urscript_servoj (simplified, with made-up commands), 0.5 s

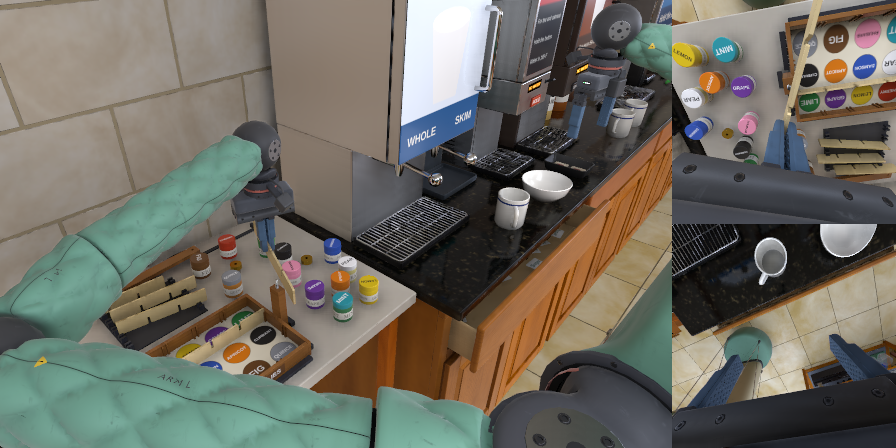R joints 148 88 -120 123 -73 112 -143, 508 -539 329, 0 0 -100, 0 -100 0, 110. L joints 94 47 -85 111 95 -96 53, 720 177 188, 0 0 -100, 20 98 0, 3. Torso joints 681. Base. Camera 6 503 717, 70 -48 -53, -58 -82 -2
right: servoj([2.5822, 1.5444, -2.1006, 2.1384, -1.2818, 1.9551, -2.4979])
right: rq_move(0)
left: servoj([1.6411, 0.8220, -1.4897, 1.9444, 1.6546, -1.6683, 0.9278])
left: rq_move(249)
set_torso([0.681])
set_base([0.000, 0.000, 0.0000])

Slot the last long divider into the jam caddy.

right: servoj([2.5811, 1.5463, -2.1017, 2.1377, -1.2842, 1.9544, -2.5005])
left: servoj([1.6234, 0.9778, -1.4715, 2.0738, 1.6573, -1.6797, 0.2816])
left: rq_move(255)
set_base([0.000, 0.000, 0.0002])
